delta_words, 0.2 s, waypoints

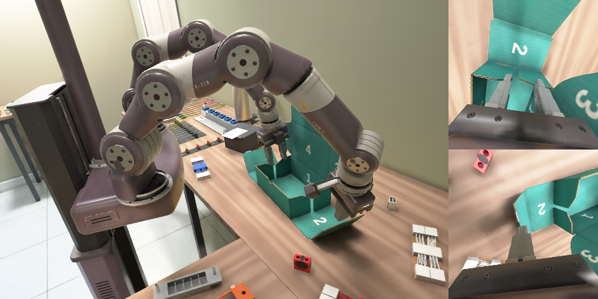R 221 479 559, 0 93 36, -31 -34 89, 0. L 120 495 901, 11 99 5, 90 -12 41, 44. Base. Camera 1461, -6 44 90, 99 13 0

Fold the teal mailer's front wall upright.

R right 18 down 27 near 24 tipaway 4 ccw 2 tipright 5 L left 2 down 15 away 1 tipaway 1 tipright 3 close 2 B500500500
